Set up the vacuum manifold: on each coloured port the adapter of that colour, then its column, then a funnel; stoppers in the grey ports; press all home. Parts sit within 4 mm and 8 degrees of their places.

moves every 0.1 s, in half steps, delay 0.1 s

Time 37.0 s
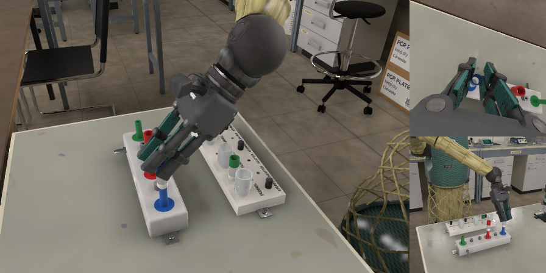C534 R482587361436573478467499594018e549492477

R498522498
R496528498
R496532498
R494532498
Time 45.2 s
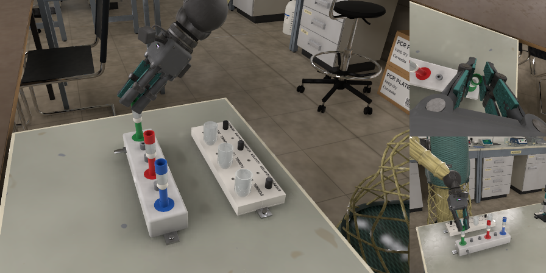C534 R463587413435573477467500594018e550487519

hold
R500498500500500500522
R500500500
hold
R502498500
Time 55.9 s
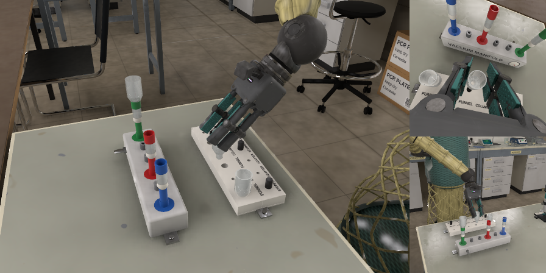C534 R506594394435573478467500594031e550483503

R432430474
R428430474
R428434472
R428440474
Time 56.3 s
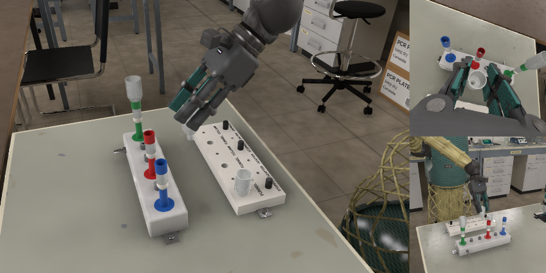C534 R490578388436573478467500594031e554476501

R433448476
R441462479
R457482482
R475506489
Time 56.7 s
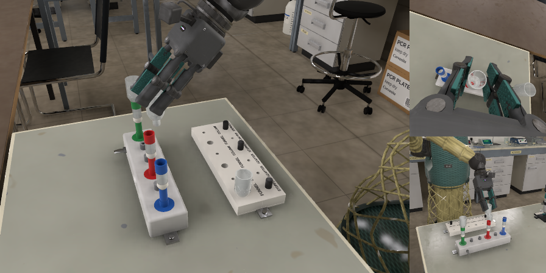C534 R476568383436573478467500594031e554476497

R492516496
hold
hold
hold
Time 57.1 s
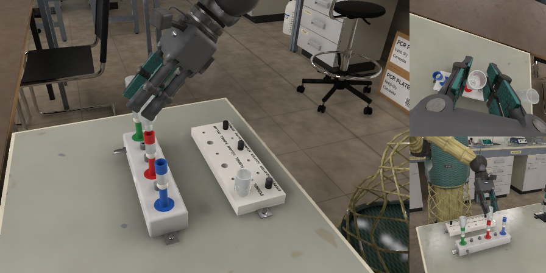C534 R474570382435573478467500594031e553478496

R500500500
R498504500
R498508500
R500512498
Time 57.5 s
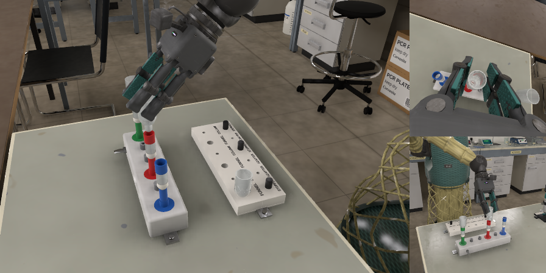C534 R474571382435573478467500594031e553479496

R500514498
R500516500
R500516500
R500518500
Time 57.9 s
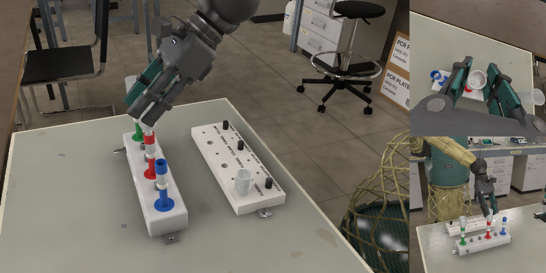C534 R474574382435573478467500594031e552480495

R500520498
R500516498
R500510500
hold
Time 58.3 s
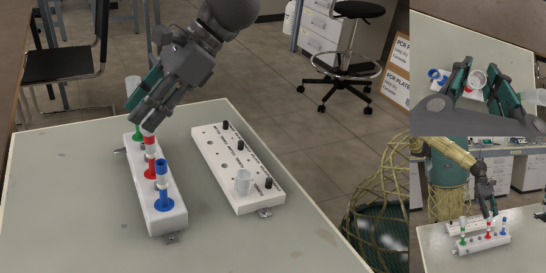C534 R474577382435573478467499594031e551482494

R500506500
R500504498
hold
hold
R500500500500500498510
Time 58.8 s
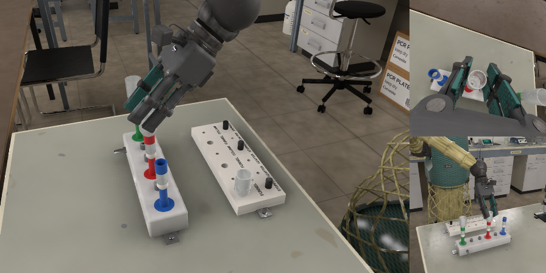C534 R474576382435573478467499594031e551482494

hold
hold
R502496500
R512484503
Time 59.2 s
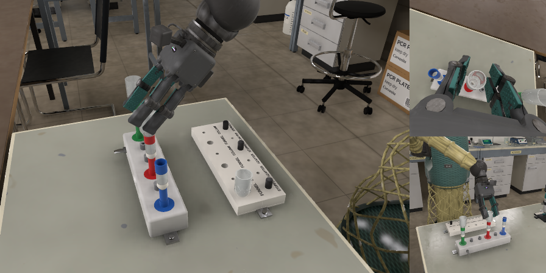C534 R474577382436573478467500594041e551482494

R527474509
R549462511
R567458510
R582482499
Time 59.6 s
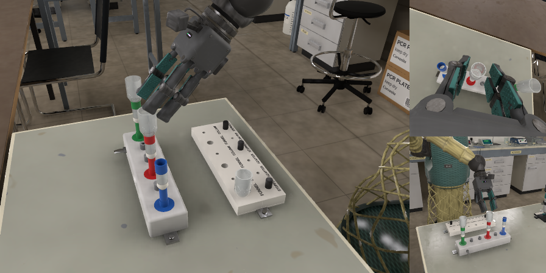C534 R482570384436573478467500594041e554477498

R589516485500502500500
R587544475
R581556473500500500500
R575566476e494516456
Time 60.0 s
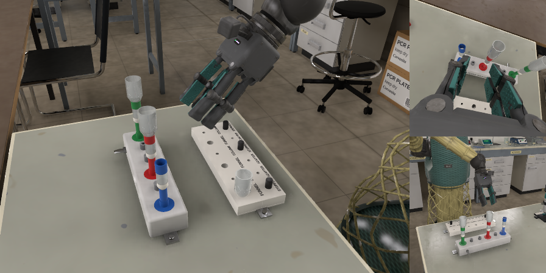C534 R501575380435573478468500595041e556472496

R569572474e491526450
R557578475500500500500e485538451
R545580479e483542455
R527574488
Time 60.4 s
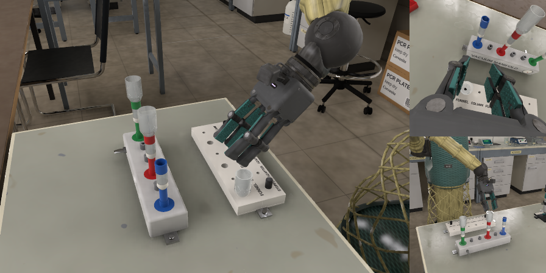C534 R515591375435573478467500595041e554477486

R512566495
R504550498
R500534500
R500516500
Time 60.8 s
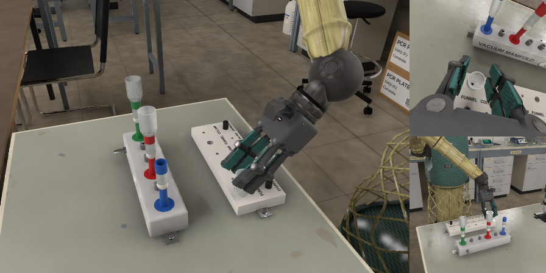C534 R517605374435573478467500595041e551487480

R500504500
hold
hold
R500500500500500500485
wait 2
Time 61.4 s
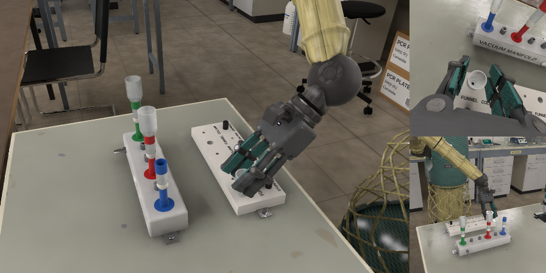C534 R517606374435573478467500595040e550488479

hold
R500490500
R500470500500500500493
R490450497500500502504
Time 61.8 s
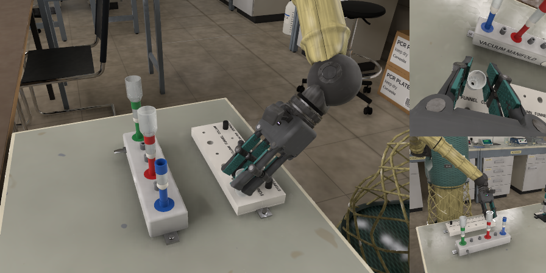C534 R517605374435573478467500595031e550488480

R471434490
R453430485
R441428479
R433428476
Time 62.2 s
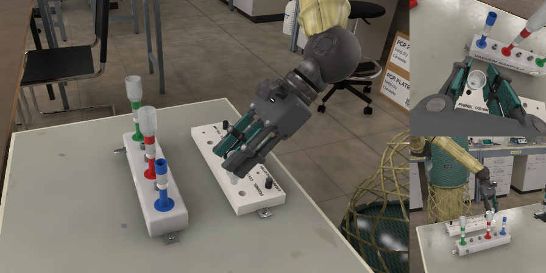C534 R511592372435572478467499595031e553481482

R428432474498500500500
R426436474
R426440474
R433450476
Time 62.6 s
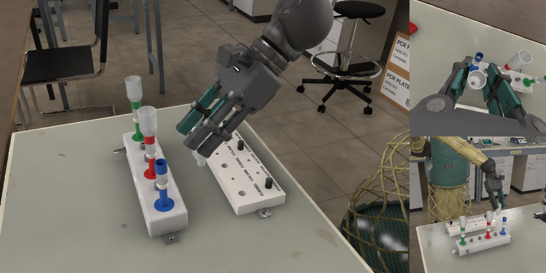C534 R496577366435573478468500595031e555477482

R441462479
R457482484
R477506491
R492516496
